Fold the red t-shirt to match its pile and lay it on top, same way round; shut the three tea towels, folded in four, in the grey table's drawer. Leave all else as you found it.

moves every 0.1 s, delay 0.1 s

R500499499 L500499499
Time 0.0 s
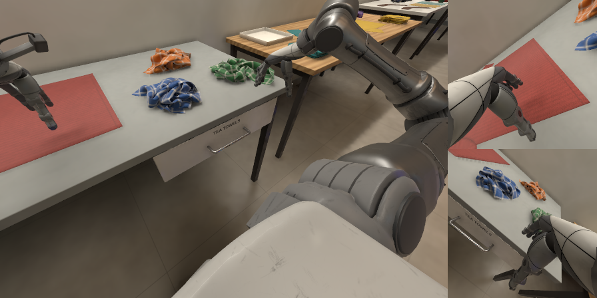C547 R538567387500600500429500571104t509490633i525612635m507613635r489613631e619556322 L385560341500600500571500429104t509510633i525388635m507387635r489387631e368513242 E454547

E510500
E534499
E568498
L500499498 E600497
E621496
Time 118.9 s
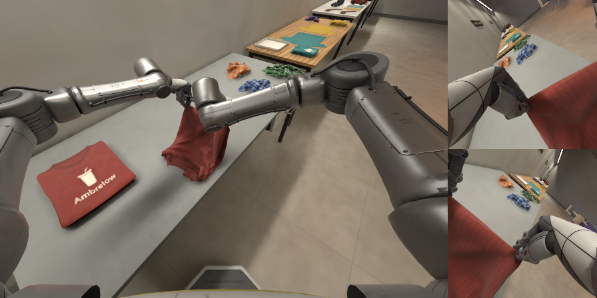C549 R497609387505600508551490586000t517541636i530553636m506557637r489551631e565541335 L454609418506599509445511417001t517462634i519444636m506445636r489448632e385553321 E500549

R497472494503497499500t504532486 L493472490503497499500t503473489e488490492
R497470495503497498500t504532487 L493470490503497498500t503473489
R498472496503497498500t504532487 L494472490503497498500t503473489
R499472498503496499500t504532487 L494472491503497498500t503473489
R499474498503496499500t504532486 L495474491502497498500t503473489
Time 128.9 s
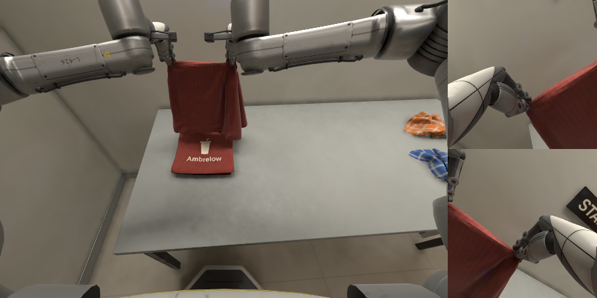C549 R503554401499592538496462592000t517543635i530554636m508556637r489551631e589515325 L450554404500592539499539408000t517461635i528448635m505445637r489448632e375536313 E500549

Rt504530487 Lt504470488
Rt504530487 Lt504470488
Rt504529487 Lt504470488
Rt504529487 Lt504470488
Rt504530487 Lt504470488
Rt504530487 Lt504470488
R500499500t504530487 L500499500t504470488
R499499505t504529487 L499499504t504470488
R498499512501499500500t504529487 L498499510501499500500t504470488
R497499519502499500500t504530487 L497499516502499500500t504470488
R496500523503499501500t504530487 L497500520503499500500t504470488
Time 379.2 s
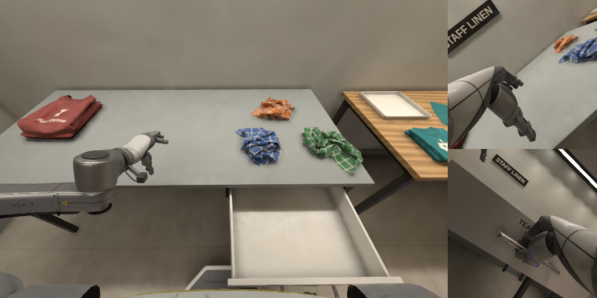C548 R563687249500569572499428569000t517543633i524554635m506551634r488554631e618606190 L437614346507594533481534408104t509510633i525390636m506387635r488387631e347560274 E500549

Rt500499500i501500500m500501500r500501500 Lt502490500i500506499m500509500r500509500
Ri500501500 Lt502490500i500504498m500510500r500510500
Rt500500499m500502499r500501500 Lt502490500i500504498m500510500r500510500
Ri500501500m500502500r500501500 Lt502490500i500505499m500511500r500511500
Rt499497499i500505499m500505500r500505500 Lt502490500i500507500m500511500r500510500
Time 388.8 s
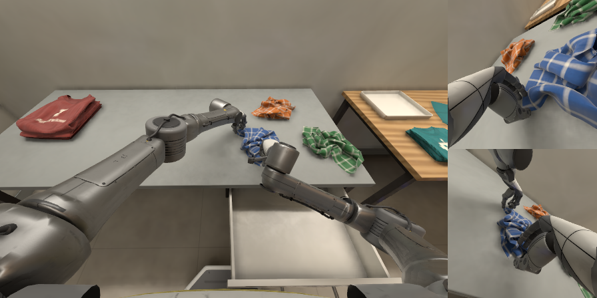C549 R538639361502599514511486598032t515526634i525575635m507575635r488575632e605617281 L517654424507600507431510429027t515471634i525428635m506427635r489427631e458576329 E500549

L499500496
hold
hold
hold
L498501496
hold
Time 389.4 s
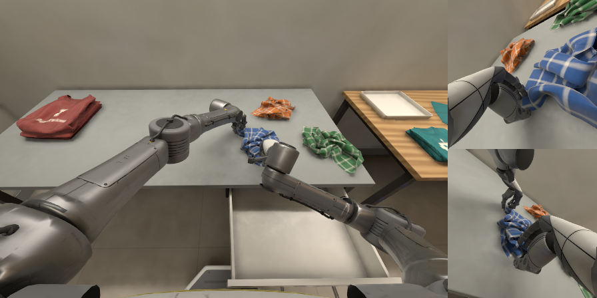C549 R538639361502599514511486598032t515526634i525575635m507575635r488575632e605617281 L517654424506600507430510429027t515471634i525428635m506427635r489427631e460576328 E500549

hold
hold
Lt501497500i500504500m500503500r500504500
L497500495500500499500t501496500m500504500
L497500494i500505500m500504500r500505500
L496500494t501496500i500505500m500504500r500505500
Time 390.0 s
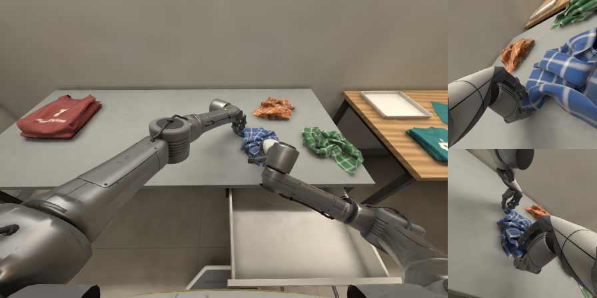C549 R538639361502599514511486598032t515526634i525575635m507575635r488575632e605617281 L516654424507600507431509429020t516468634i525432635m506431635r489431631e457576329 E500549

L496501494501500499500i500505500m500504500r500505500
L496501494t500497500i500505500m500504500r500505500
L496501494t500498500i500505500m500504500r500505500
L497501494t500498501i500505500m500504500r500505500
L497500494t500499501i500505500m500504500r500505500
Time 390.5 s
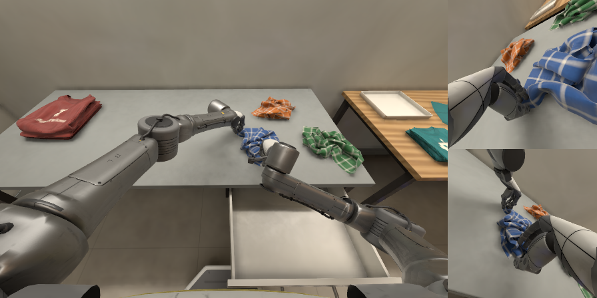C549 R538639361502599514511486598032t515526634i525575635m507575635r488575632e605617281 L515654423507599507431510429007t517461633i525439636m506437635r489439631e451576330 E500549

L497501494t500498501i500505500m500504500r500505500
L498501494t500498501i500506500m500504501r500505500
Lt500498501i500506499m500505500r500505500
L499501496t500497501m500505500r500504500
Lt501496501m500506500
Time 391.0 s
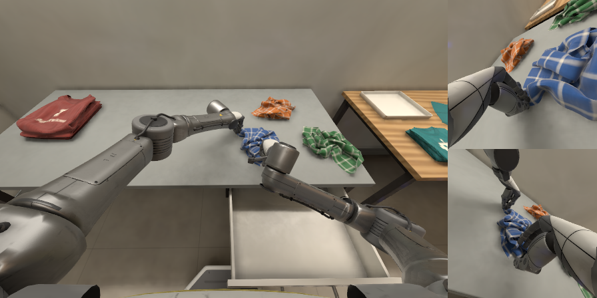C549 R538639361502599514511486598032t515526634i525575635m507575635r488575632e605617281 L515654422507599507431510429000t517456634i526446636m506444636r489447631e448576331 E500549

Lt501494500
Lt501492497i498507497m500503498
Lt502481492i496512495m500506496
Lt503472487i495517492m499508495
Lt503472488m499508496
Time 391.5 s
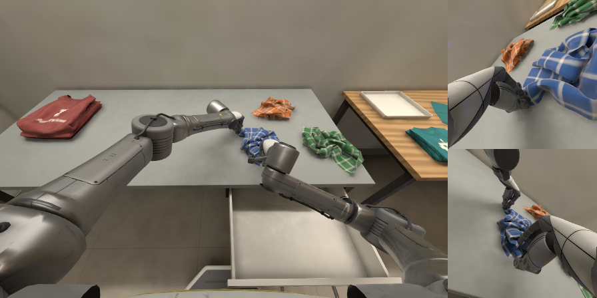C549 R538639361502599514511486598032t515526634i525575635m507575635r488575632e605617281 L515654422507599507431510429000t518453635i525446636m507447635r489449631e448576331 E500549

Lt503473488i496518492
Lt503473488
L499496497t503473488
L499490497t503475488i493516493
L497481498t503476489
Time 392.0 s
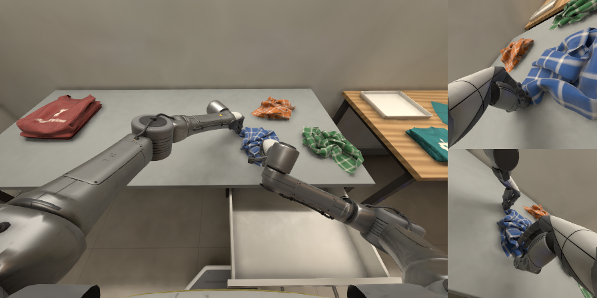C549 R538639361502599514511486598032t515526634i525575635m507575635r488575632e605617281 L514654421507599507431510429000t519449634i529447636m506450634r489449631e446575331 E500549

L496475497t502477489
L494474496t502477489i494519492
L493477495501500499500t502476489
L490479495502500498500t502477489
L486480494502500498500t499505501i496499500m501494502r500496500
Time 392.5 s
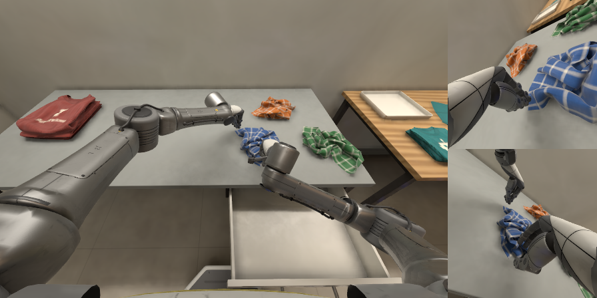C549 R538639361502599514511486598032t515526634i525575635m507575635r488575632e605617281 L512642421508599509431512429000t519449634i529447635m506451634r489449631e435569334 E500549

L482481492502500497500t499505501e471490501
L479483491502500497500i497499500m500495501e469491499
L476484490502500497500t500502500e467494497
L474486489501500498500e468499495
L476490490501500498500t500500499i501499500e472499494
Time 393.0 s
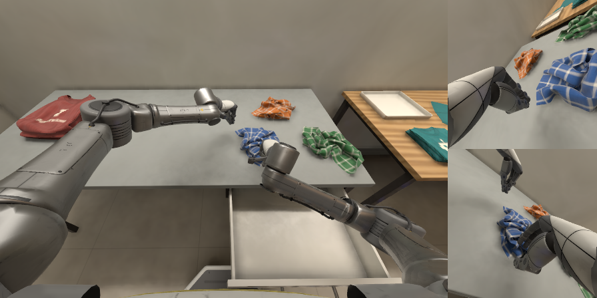C549 R538639361502599514511486598032t515526634i525575635m507575635r488575632e605617281 L504634418512598513432517429000t518455635i525446636m506447634r489445631e420566333 E500549

L481493491501501498500t500498498i501499500
L489496494t501497498m500501500
Lt501495499i500499500
L499500498t501495499
Lt501496499
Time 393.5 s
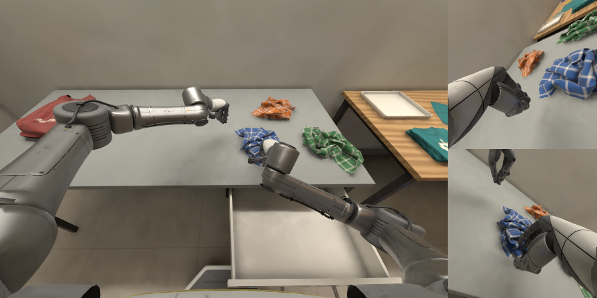C549 R538639361502599514511486598032t515526634i525575635m507575635r488575632e606617281 L496631415514598515432520430000t517456634i526447635m506446635r489445631e410565331 E500549

Lt501497499i500498500
Li501498500
hold
Lt501497498i501498500
L500498499i500497500
R500498499e500504505 Li500498500e501503501
Re500508508 Le500505502
Re499511509 Li501498500e499506502
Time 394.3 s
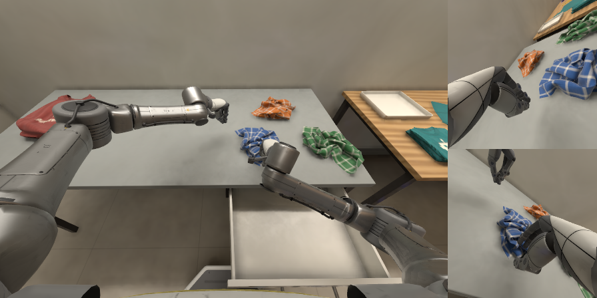C549 R538637361502599514512486598032t515526634i525575635m507575635r488575632e606617282 L496629415514598514432520430000t517456633i525447635m506446635r489445631e409565331 E500549

Re499511510 Li501497500e499505502
Re499512510 Li501497500e499506502
Re498513511 Le499506502
Re498513511 Lt501497499e500506502
Re498512511 Le500506502
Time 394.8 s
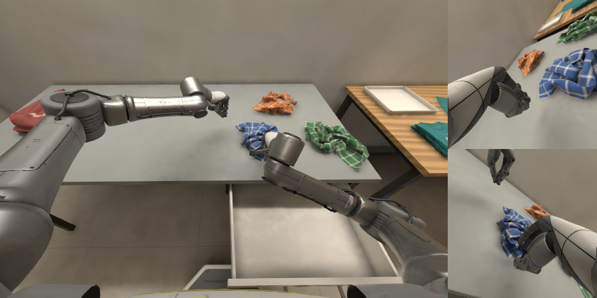C549 R538627361502599514511486598032t515526634i525575635m507575635r488575632e606614287 L496619415514598514432520430000t518456633i526447635m506446635r489445631e407558331 E500549

R500499500e498511510 Le500506501
Re498509509 L499499499t500498499i501497500e501505501
R499500499e498507506 Le501504501
Re499505504 L500500498
hold
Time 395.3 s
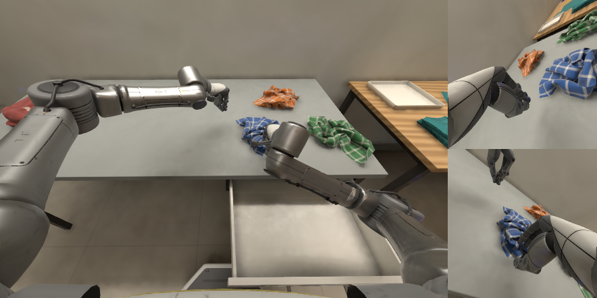C549 R538620361502599514511486598032t515526634i525575635m507575635r488575632e605611290 L496611415514598514432520430000t517457633i526447635m506446635r489445631e406553332 E500549

hold
hold
Li501496501
hold
L500499499
L505501500499500501500t500503500i502492502m501496501r500496500
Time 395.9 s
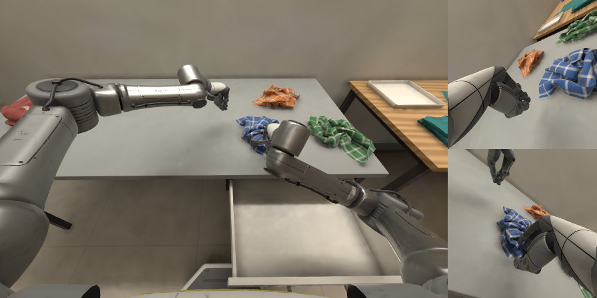C549 R538619361502599514511486598032t515526634i525575635m507575635r488575632e605610290 L496611415514598514432520430000t517457633i526446635m506446635r489445631e406552332 E500549

L510505503498501502500t498513501i503484502m501487501r500487501
L517509506497502503500t497520500i502477501m500486499r500483500
L522512508496503505500i501481500m500485499r500490499
L525513509496503505500t499508500i499490499m500490500r500492499
L526513510496503505500i498498499
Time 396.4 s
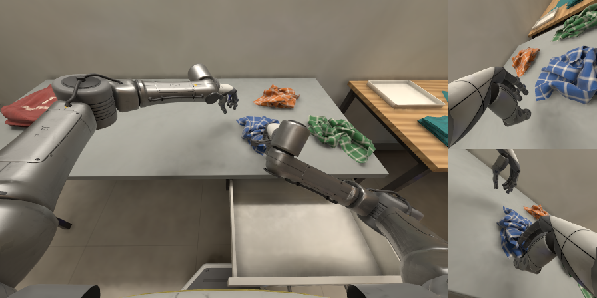C549 R538619361502599514512486598032t515526634i525575635m507575635r488575632e605610290 L505617419508599507428511432035t514476633i528422637m507427635r489428631e422552335 E500549

L525512510496503506500t500499501i498501499
L524512509496503506500
L520510507497502504500i499501499
L515507504498502503500t500499500
L507503501
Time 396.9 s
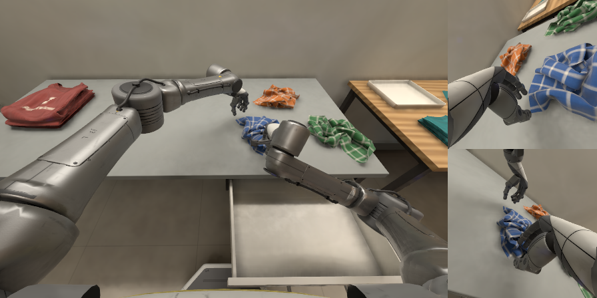C549 R538619361502599514512486598032t515526634i525575635m507575635r488575632e605610290 L516623424500600499424500435034t514475634i525424635m507425635r489425631e450556335 E500549

L501500498500500501500t500499500
Lt500499500i499501500
Lt500499500
Li500501500
hold
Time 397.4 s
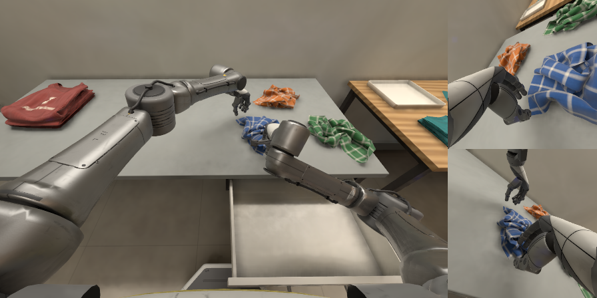C549 R538619361502599514511486598032t515526634i525575635m507575635r488575632e605610290 L517623424499600499424499435032t515474634i525425635m507425635r489425631e453557335 E500549

L499498497
hold
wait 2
R499499498 L498498496
R499499495 L498498493 B503500500
R499499492 L498498490 B507500500
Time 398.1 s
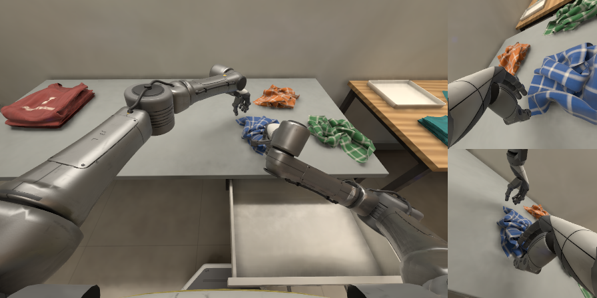C549 R538619360502599514512486598032t515526634i525575635m507575635r488575632e605611290 L517623423499600499424499435032t515474634i525425635m507425635r489425631e450556335 E500549

R499499490 L498499489 B510500500
R499500489 L499500487 B512500500
R499500486 L499499485e484494502 B513500500
R499499485 L499498485 B513500499
R499499486 L499498486 B512500499
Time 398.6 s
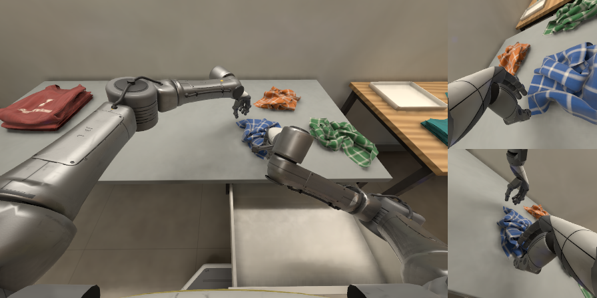C549 R538619355502599514512486598032t515526634i525575635m507575635r488575632e605612287 L517623418499600500424499435032t515474634i525425635m507425635r489425631e442554335 E500549

R499499489 L499499487 B511500500
R499499492 L498499490 B508500500
R499499495 B505500500
hold
L499498497
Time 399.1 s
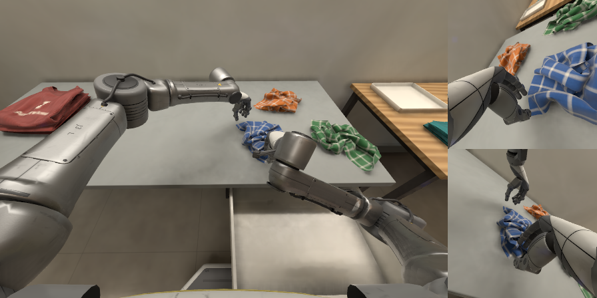C549 R538619351502599514511486598032t515526634i525575635m507575635r488575632e606613286 L517623414499600499424499435032t515474634i525425635m507425635r489425631e437552336 E500549

hold
hold
hold
L501502499500502500500
L503506498500505500500
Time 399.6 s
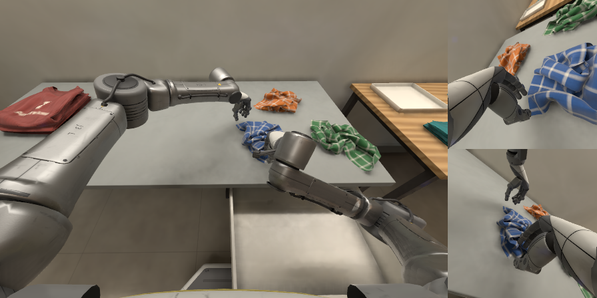C549 R538619351502599514511486598032t515526634i525575635m507575635r488575632e606613286 L517623414499600499423499436032t515474634i525425635m507425635r489425631e437553336 E500549

L505510498500508500500
L505513499500509501500
L503514500500508501500
L500515499500505500500
L499512498
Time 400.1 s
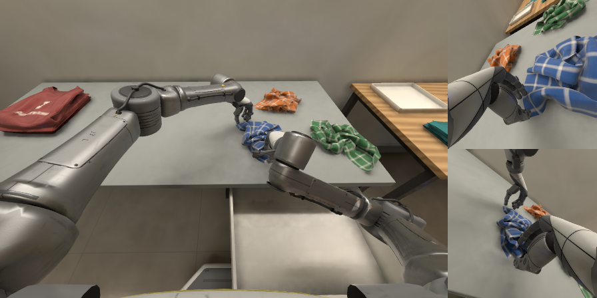C549 R538619351502599514512486598032t515526634i525575635m507575635r488575632e605613286 L519631414498600499415498447032t515474634i525425635m507425635r489425631e444559335 E500549

L499507498500501500500
L499503498
hold
hold
hold
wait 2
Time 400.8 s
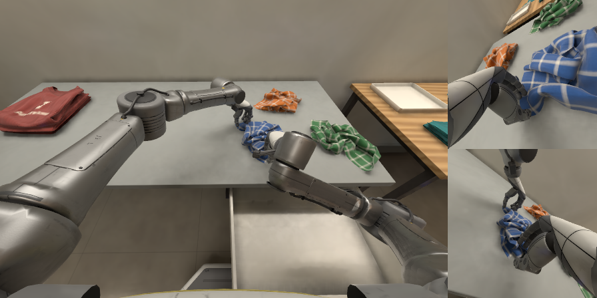C549 R538619351502599514511486598032t515526634i525575635m507575635r488575632e606613286 L519633414498600498415498448032t515474634i525425635m507425635r489425631e446561335 E500549

L499498499
hold
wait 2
L499500498
L499501498
L499501498
